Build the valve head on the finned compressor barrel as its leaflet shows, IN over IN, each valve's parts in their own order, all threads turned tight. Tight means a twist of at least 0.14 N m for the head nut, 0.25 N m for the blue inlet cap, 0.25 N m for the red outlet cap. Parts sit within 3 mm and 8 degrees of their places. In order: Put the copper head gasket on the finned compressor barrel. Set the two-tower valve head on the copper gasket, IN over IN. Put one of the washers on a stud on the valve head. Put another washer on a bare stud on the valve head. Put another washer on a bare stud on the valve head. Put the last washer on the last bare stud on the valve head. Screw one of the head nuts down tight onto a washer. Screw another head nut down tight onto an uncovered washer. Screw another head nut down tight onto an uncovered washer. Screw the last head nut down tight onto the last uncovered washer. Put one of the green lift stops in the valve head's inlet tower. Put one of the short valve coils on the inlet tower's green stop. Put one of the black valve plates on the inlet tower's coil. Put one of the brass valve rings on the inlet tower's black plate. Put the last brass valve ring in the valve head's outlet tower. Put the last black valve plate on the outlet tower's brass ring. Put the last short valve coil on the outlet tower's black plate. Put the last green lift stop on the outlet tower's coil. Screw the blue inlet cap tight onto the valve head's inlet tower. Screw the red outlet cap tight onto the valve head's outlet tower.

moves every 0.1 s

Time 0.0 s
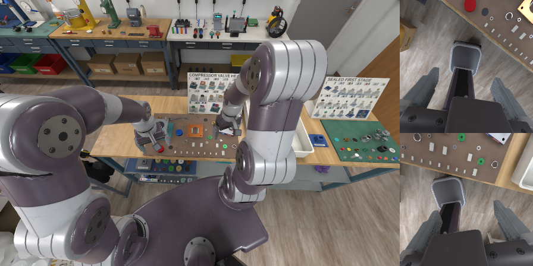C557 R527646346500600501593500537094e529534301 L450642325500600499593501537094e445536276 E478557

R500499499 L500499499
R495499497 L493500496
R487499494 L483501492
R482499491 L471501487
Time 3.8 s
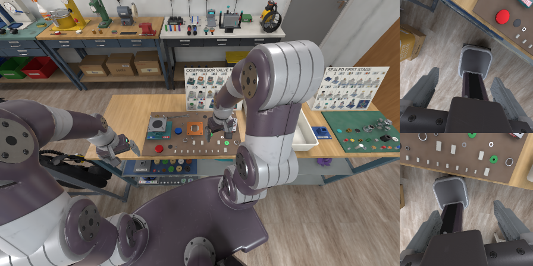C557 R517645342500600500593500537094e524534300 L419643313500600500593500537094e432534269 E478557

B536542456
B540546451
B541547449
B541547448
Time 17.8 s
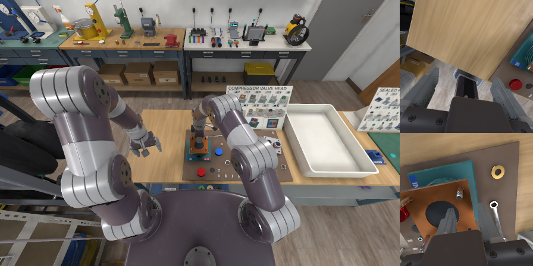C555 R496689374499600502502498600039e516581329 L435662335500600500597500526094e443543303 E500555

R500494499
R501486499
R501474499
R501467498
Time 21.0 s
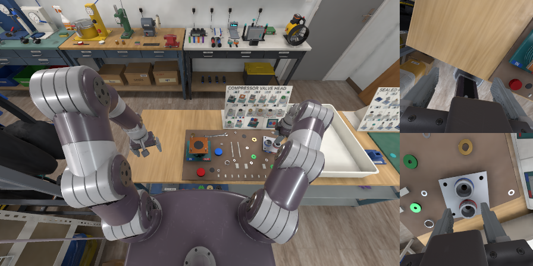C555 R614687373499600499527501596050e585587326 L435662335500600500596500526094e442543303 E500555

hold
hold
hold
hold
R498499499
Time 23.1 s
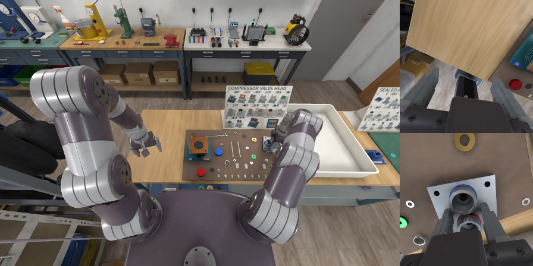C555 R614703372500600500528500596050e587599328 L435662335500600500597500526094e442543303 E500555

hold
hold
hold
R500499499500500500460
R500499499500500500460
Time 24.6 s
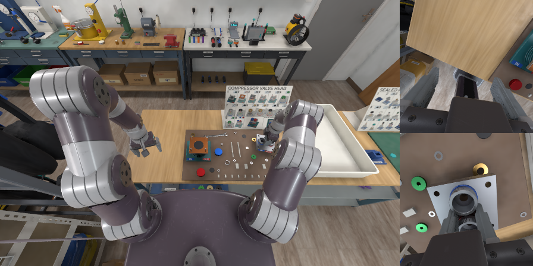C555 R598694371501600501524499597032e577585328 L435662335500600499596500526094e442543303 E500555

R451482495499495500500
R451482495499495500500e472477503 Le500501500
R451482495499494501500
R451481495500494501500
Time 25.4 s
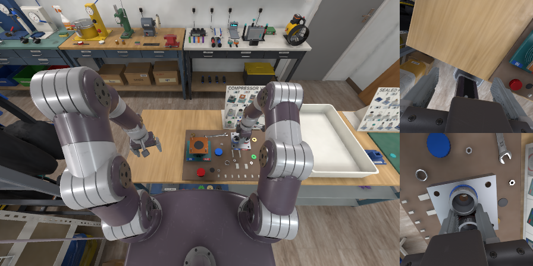C555 R555682367501600500507500600032e551567327 L435662335500600499596500526094e442543302 E500555

R451482496499496500500
R451482496500496500500
R452482495
R451482495
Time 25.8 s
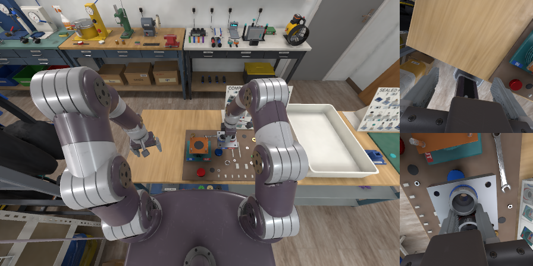C555 R534675366502600499502501600032e538562323 L435662335500600499597500526094e442543302 E500555

R451482496
R451482496
R451483496
R452485497
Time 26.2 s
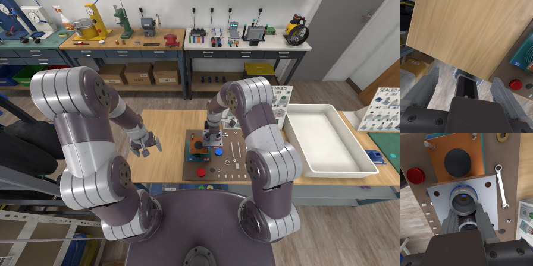C555 R515669364502600499502501600032e526560319 L435662335500600499597500526094e443543302 E500555

R456492497
R462499497
R476505498
R489508498
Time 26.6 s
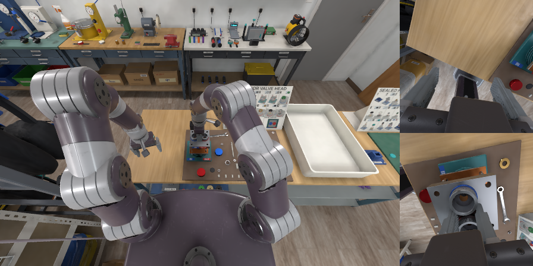C555 R496669363502600499502501600032e518563319 L436662335500600500597500526094e443543302 E500555

R498504499
hold
hold
R500497499
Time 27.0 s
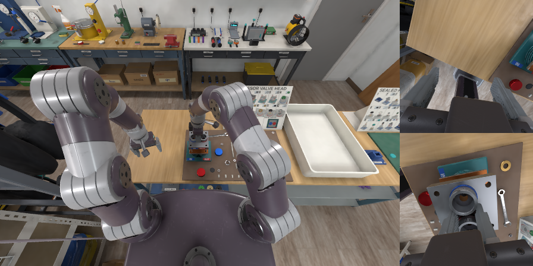C555 R495671363501600499502501600032e517564319 L435662335500600500597500526094e442543302 E500555

hold
R501500499500499500500
R501504499
R501504499
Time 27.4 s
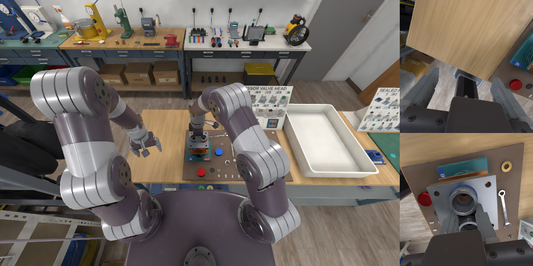C555 R495673363501600499501501600032e517565320 L435662335500600500597500526094e443543302 E500555

R501502499
R501501499
R501500498
R501500498
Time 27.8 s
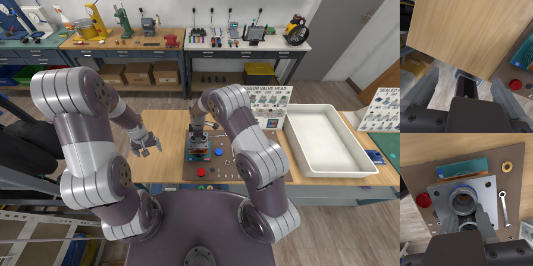C555 R495674363501600500501500600032e516566320 L435662335500600500597500526094e443543302 E500555

R500500499
hold
R500497499500500501500
hold
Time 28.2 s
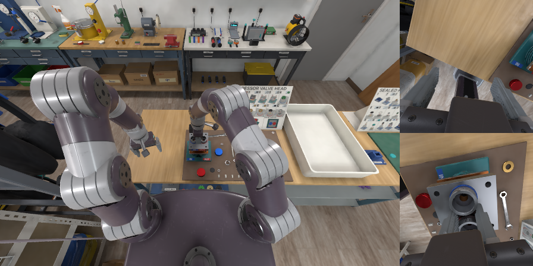C555 R495675363501600499501501600032e516567321 L435662335500600499597500526094e443543302 E500555

hold
hold
hold
R500500499
R500504499
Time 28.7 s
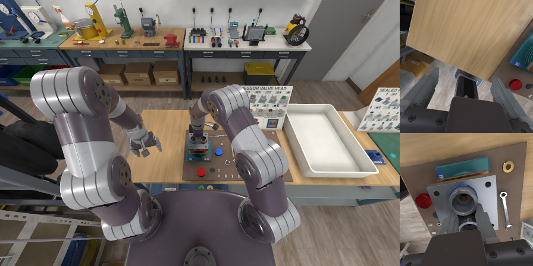C555 R495676363501600499502501600032e516567321 L435662335500600500597500526094e442543302 E500555

R500507499
R500508499
R500508499
R500506499
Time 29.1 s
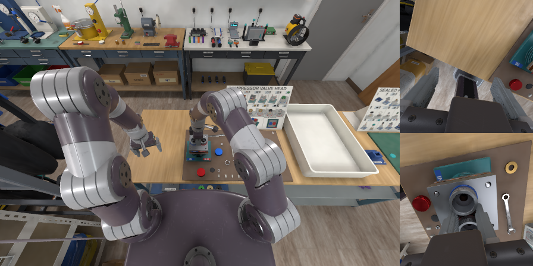C555 R495680363501600499501501600032e515570323 L435662335500600500597500526094e442543302 E500555

R500504499
R500501499
R500499499
hold
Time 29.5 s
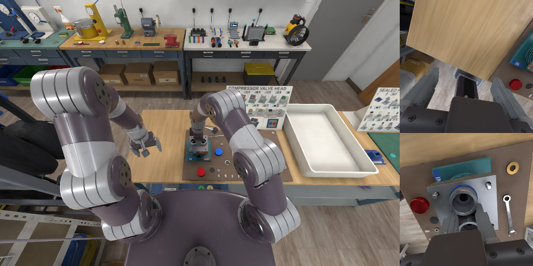C555 R495683363501600500502500600032e515571324 L435662336500600500597500526094e442543303 E500555

hold
R500500499500499500520
hold
hold
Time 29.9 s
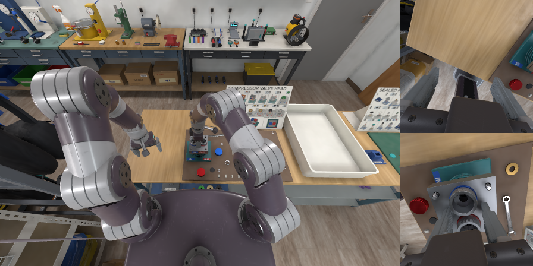C555 R495683363500600500501500600052e515571324 L435662336500600500597500526094e443543303 E500555

R501500498
R502498498
R502494498
R501487498
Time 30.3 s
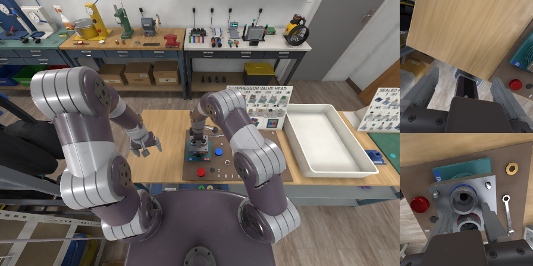C555 R495681363500600500501500600052e515571323 L435662336500600500597500526094e443543303 E500555

R501480499
R501482499
R501490499
hold
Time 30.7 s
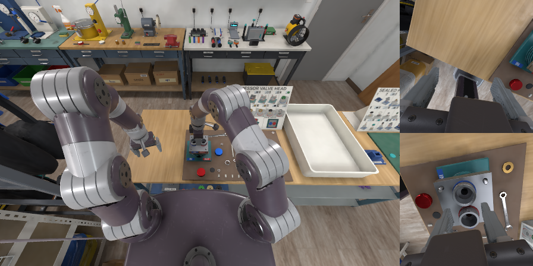C555 R495675363500600500501500600052e516566321 L435662336500600500597500526094e443543303 E500555

hold
hold
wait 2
R502499499
hold
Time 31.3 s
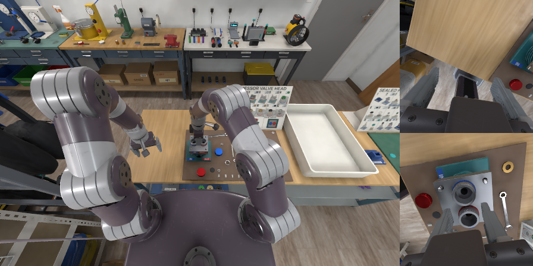C555 R495675363501600500501500600052e517567321 L435662336500600500597500526094e443543303 E500555

hold
hold
R507492499500501500473 L494496499501497500500
R515486499500502500500 L487493499501494500500
R528492500500504500500 L483497498500493500500
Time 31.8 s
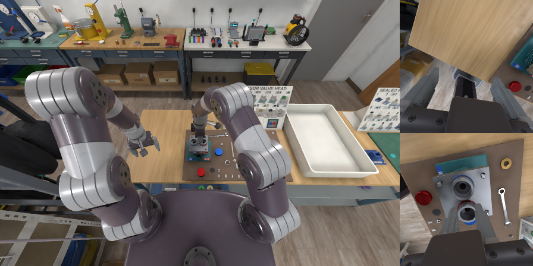C555 R497673363500600500502500600031e519564320 L433661335500600500596500529094e441542301 E500555

R541502502500508500500 L482503499500494500500
R546510503500511500500 L489504500500496501500
R547515503500513499500
R548517502500514499500
